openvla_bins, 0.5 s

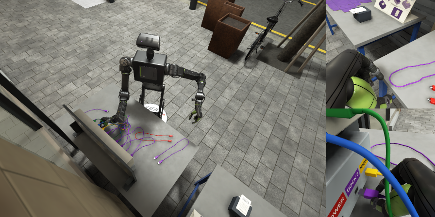R -552 167 1359, -51 77 37, -74 -62 27, 3, tips 16 35 125, 16 60 126, 7 46 62, -10 43 55, -22 42 51. L 252 106 1326, -56 70 45, -54 -72 44, 18, tips 15 -24 124, 15 -70 125, 7 -43 74, -10 -41 66, -21 -39 59. Base. Camera 1310, 8 -56 -82

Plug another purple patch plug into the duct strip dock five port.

126 129 127 127 130 129 0 128 128 128 128 128 128 128 128 128 128 128 128 128 128 128 128 128 128 128 128 128 47 128 128 128 128 128 128 128 128 128 128 128 128 128 128 128 128 128 128
